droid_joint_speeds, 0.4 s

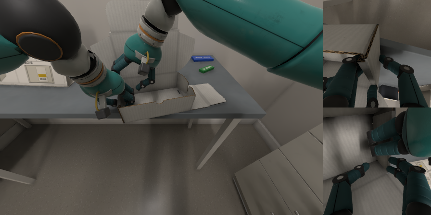R joints 60 16 -43 88 53 -78 -39, 481 97 831, 13 48 -87, -20 87 46, 41, tips 0 -26 145, 12 34 147, -12 29 146. L joints 48 44 -54 119 31 -85 -8, 444 124 784, 43 -6 -90, -14 98 -13, 4, tips 0 12 144, 12 -10 147, -12 -9 146. Torso joints 466. Base. Head 0 45. Camera 188 0 1018, 71 0 -71, 0 -100 0

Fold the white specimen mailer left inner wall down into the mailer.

[-0.16, 0.29, 0.38, 0.57, 0.28, -0.31, 0.47, 0.71, 0.000, -0.011, 0.003, 0.000, 0.000, 0.000, 0.000, -0.003, -0.001, -0.01, 0.00, -0.01, -0.01, 0.00, 0.01, 0.00, 1.00, 0.000, 0.000, 0.000, 0.000, 0.000, 0.000, 0.000, 0.000, 0.000, 0.002, 0.000, 0.000, 0.000, 0.00, 0.00]
